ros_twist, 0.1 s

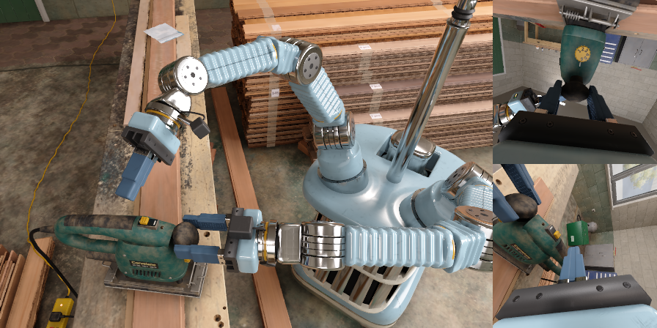R 726 -286 978, 89 22 -40, 41 0 91, 0. L 703 -186 909, 49 -87 -9, 87 49 0, 49. Camera 913 102 1438, -55 -42 -72, -60 80 -1

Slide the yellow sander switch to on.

right_twist: {linear: {x: 0.032, y: 0.036, z: -0.022}, angular: {x: 0.00, y: 0.00, z: 0.00}}
right_gripper: {position: 0.000}
left_twist: {linear: {x: 0.000, y: 0.000, z: 0.000}, angular: {x: 0.00, y: 0.00, z: 0.00}}
left_gripper: {position: 0.039}
